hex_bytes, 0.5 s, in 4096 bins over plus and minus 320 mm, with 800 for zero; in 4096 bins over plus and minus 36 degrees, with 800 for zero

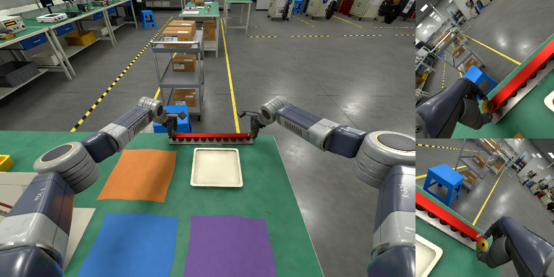R 204 538 605, 0 100 0, 2 0 100, 13, tips 14 27 125, 15 66 125, 7 45 62, -10 43 56, -22 42 51. L -161 554 631, 0 100 0, -17 0 -99, 13, tips 13 -27 125, 17 -67 126, 7 -44 70, -10 -41 62, -22 -40 56. Base. Head 0 43. Camera 610, 0 68 73, 100 0 0

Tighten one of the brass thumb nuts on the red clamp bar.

7FE7FE7FF800800800FFF8008008008008008008008008008008008008008008008028027FE800800800FFF7DD7DB802828816801800800800800800800800800800800800800800800
